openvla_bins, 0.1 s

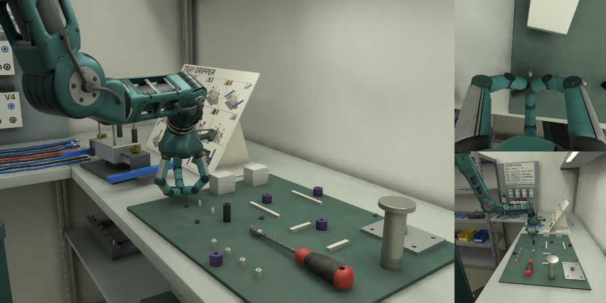R -99 95 969, 0 97 25, 27 24 -93, 9, tips 0 -16 136, 8 5 135, -12 7 136. Base. Camera 361, 0 -97 -26

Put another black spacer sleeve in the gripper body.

128 119 127 130 126 128 0 128 128 128 128 128 128 128 128 128 128 128 128
